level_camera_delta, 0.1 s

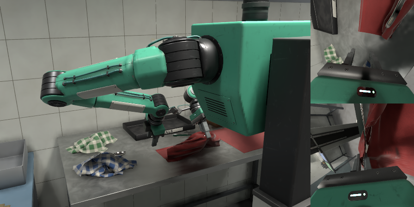R 221 462 1091, 26 80 -54, -33 60 73, 9. L -26 462 1072, -15 87 47, 35 49 -80, 46. Base. Camera 567, -1 27 96, 100 3 0

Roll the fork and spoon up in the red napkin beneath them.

R504508492515500507498 L500499501482499494500
